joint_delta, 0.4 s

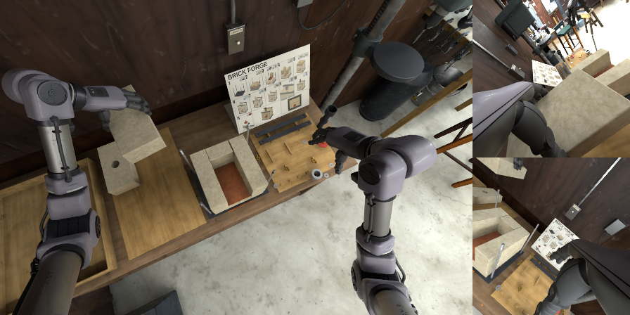R joints 9 20 132 36 -100 -7, 449 -269 361, 0 0 -100, 86 50 0, 96, tips 15 -12 123, 26 104 125, 5 107 125, -16 106 122, -40 102 103. L joints 33 27 101 57 -105 -40, 549 332 396, 3 6 -100, -53 85 4, 96, tips 15 9 123, 27 -115 118, 5 -114 121, -17 -114 117, -41 -106 101. Torso joints 786. Base. Head 0 68. Camera 216 0 934, 37 0 -93, 0 -100 0

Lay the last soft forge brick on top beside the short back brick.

R500499499500501500499t500500500i500502499m500500500r500500500l501499501 L504500500501498501498t501466503i501514505m500514502r499509503l500500500 B499392560
